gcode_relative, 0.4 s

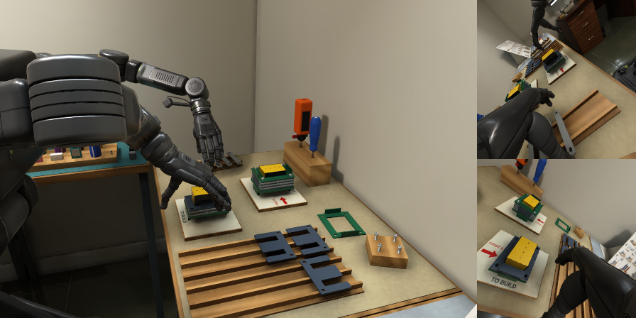R 440 -62 91, 0 0 -100, 100 0 0, 96, tips 16 -24 117, 21 94 125, 4 98 125, -13 117 116, -28 112 97. L 466 296 43, 3 -7 -100, -20 98 -7, 96, tips 15 19 119, 21 -113 120, 4 -99 125, -13 -114 118, -28 -111 98. Base. Camera 455 -765 529, 10 90 -42, 99 -11 0

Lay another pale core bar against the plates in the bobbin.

T2 G91 G1 X0.9 Y0.2 Z-20.6 A-0.1 B0.0 C-0.5 S96.0
